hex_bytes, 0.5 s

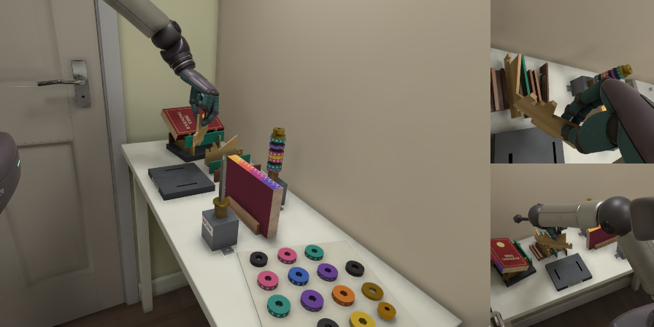R -100 243 824, -6 98 -17, 99 4 -12, 1, tips 15 39 124, 24 55 125, 6 55 125, -10 42 56, -22 42 51. Camera 414, 3 40 91, 100 -8 0

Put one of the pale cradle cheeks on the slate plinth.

6707DD8FD8C5836C89FFF800800800800800800800800800800800800800800800
